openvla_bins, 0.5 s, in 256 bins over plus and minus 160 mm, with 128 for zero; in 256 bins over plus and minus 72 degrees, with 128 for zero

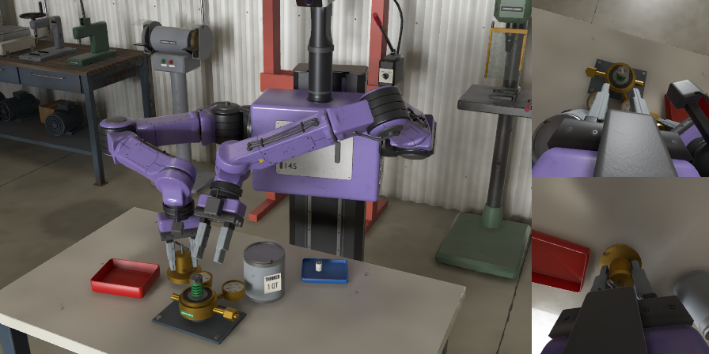R -189 194 1446, 2 92 39, 96 -12 24, 40. L -119 163 1320, -24 94 -22, -91 -14 38, 39. Base. Camera 1607, -2 -92 -39

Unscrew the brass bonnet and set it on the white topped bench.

128 134 131 128 128 128 80 127 134 127 128 128 128 105 128 128 128
